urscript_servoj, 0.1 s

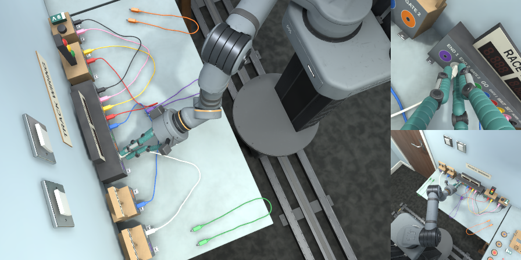R joints 57 -93 83 90 56 -66 103, 691 75 48, 88 0 -48, 48 0 88, 14. Torso joints 838. Base. Camera 575 348 1078, -10 -25 -96, -93 37 0
servoj([0.9947, -1.6210, 1.4463, 1.5754, 0.9811, -1.1467, 1.7964])
rq_move(227)
set_torso([0.838])
set_base([0.000, 0.000, 0.0000])

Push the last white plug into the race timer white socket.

rq_move(207)
set_base([0.000, 0.000, -0.0001])
